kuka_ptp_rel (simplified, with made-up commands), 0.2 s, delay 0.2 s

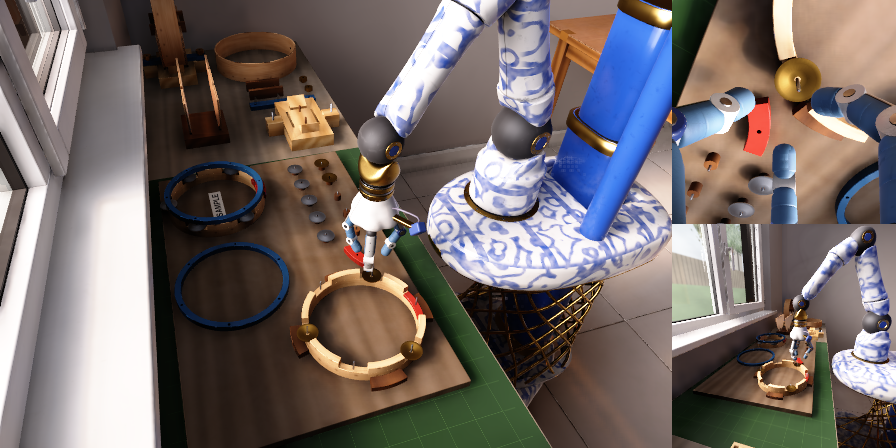R joints -11 14 2 129 0 37 11, 394 81 86, 1 1 -100, 100 6 1, 45, tips 0 -31 147, 26 14 146, -26 15 147. Torso joints 443. Base. Camera 667 697 758, -23 -71 -67, -95 30 1

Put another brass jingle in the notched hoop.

PTP_REL {A1 6.74, A2 -0.60, A3 -1.22, A4 0.79, A5 0.24, A6 -0.28, A7 -16.38}
GRIP(46.4)
